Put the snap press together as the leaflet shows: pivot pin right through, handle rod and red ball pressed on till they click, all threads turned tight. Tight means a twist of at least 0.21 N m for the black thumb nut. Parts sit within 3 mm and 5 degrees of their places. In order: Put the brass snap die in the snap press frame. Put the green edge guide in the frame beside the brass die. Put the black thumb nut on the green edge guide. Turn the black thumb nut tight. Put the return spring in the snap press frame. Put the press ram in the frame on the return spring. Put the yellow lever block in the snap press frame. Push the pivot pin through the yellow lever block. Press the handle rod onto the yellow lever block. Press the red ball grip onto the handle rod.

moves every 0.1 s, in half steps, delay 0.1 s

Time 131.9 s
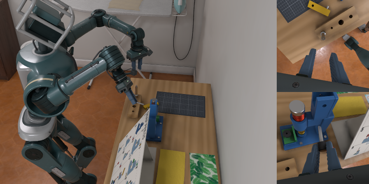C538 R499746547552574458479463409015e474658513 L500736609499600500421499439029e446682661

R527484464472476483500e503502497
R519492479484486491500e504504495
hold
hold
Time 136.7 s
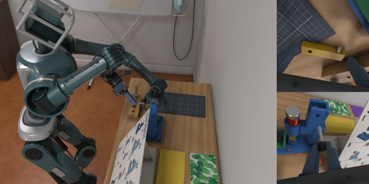C538 R498743542565562455489450414015e474658513 L522787596484590540411504455104e471709610

L498514506
L499506504
L499502502500500500460
L500502500500500500460
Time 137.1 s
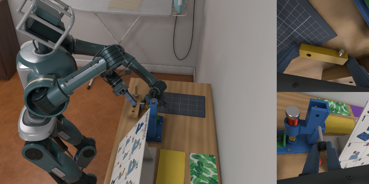C538 R498743542565562455489450414015e474658513 L521790597484590540411504455104e471711610

L500500500500500500460
L500500500500500500460
L500498500498500499490
L500494500500500500490
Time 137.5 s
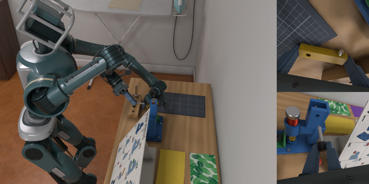C538 R498743542565562455489450414015e474658513 L521790597484590540411504455092e471711610

L500486500500500500490
L502482501497500497500
L505482504493498496500
L508480507486498492500
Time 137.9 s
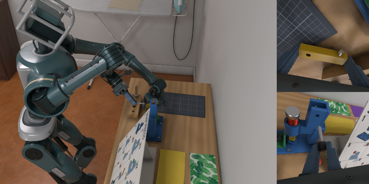C538 R498743542565562455489450414015e474658513 L521788597486591538411505455091e471709613

L512480510481496488500
L512484514474496484500
L516490515468496480500
L520494518463494476500
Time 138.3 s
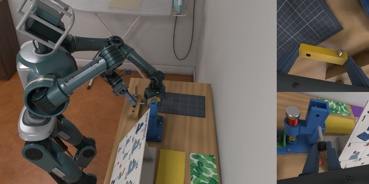C538 R498743542565562455489450414015e474658513 L524784600494597523412506452091e469705624

L521494519460494473500
L521494521458494473500
L523494521456494472500
L524494524455492470500
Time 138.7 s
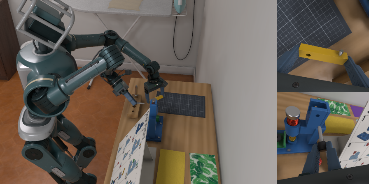C538 R498743542565562455489450414015e474658513 L529783604514599493416508446091e461705643

L524494524453492469500
L525494522454494472500
L523494521454494472500
L523494521457494470500
